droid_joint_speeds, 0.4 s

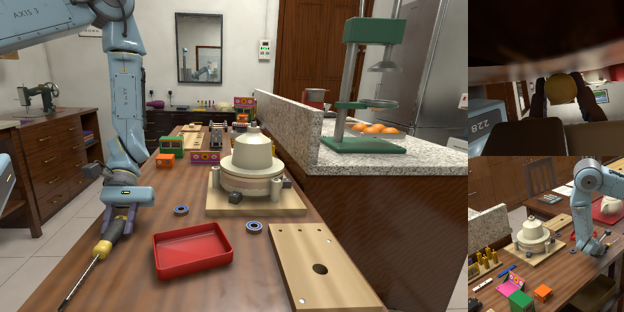R joints -14 61 -9 126 -62 46 -12, 353 -87 15, -40 -66 -64, 86 -52 0, 33. Torso joints 583. Base. Camera 323 -576 312, 53 79 -31, 84 -55 2

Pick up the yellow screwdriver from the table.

[0.06, -0.19, 0.00, 0.03, 0.01, 0.04, -0.15, 0.99, 0.000, 0.000, 0.000, 0.000]
